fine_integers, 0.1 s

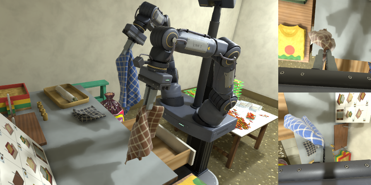R 491 -99 1199, 53 0 -85, 85 1 53, 2. L 605 230 1097, 17 0 -98, 1 -100 0, 8. Base. Camera 997 675 1390, -57 -72 -39, -80 59 7
49138,-9865,119913,18996,19079,5422,178,60515,23007,109675,31287,116,2727,845,0,0,0

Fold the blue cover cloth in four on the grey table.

49118,-9867,119927,18984,19083,5424,0,60497,23004,109692,31285,113,2725,545,-11,-2,0
